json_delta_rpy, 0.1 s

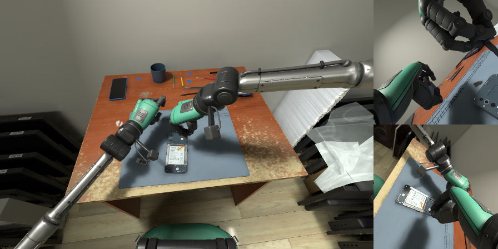R 426 4 846, 7 -10 -99, 19 98 -8, 0, tips 12 38 124, 21 48 122, 4 54 123, -9 33 67, -19 34 62. L 549 96 825, 73 -26 -63, -52 38 -76, 10, tips 17 -29 107, 18 -65 108, 6 -43 74, -10 -40 66, -21 -40 60. Base. Head 0 44. Camera 148 0 1259, 60 0 -80, 0 -100 0

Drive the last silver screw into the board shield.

{"right": {"position": {"x": 0.3, "y": -1.4, "z": -0.5}, "rotation": {"roll": 0.1, "pitch": 0.0, "yaw": 9.4}}}
